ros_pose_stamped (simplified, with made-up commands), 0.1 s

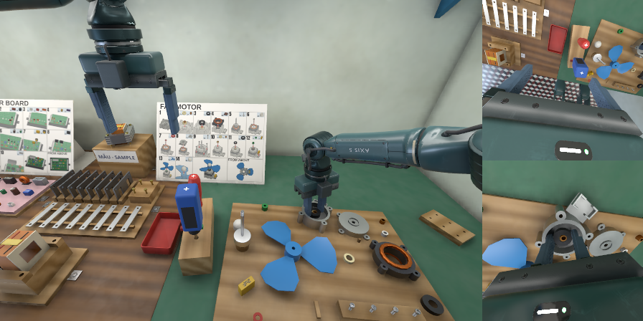R 556 -191 48, -8 -12 -99, 35 -93 8, 33. L 459 205 347, 0 0 -100, 0 -100 0, 110. Base. Camera 118 4 495, 84 4 -54, 5 -100 0
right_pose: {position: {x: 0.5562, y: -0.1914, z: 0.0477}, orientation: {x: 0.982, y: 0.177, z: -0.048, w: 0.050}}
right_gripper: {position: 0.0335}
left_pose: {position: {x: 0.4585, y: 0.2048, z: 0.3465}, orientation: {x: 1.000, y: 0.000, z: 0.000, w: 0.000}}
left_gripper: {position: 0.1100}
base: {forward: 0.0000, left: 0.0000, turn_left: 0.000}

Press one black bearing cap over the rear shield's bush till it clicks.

right_pose: {position: {x: 0.5552, y: -0.1926, z: 0.0457}, orientation: {x: 0.982, y: 0.177, z: -0.046, w: 0.045}}
right_gripper: {position: 0.0236}
left_pose: {position: {x: 0.4589, y: 0.2049, z: 0.3463}, orientation: {x: 1.000, y: 0.001, z: 0.000, w: 0.000}}
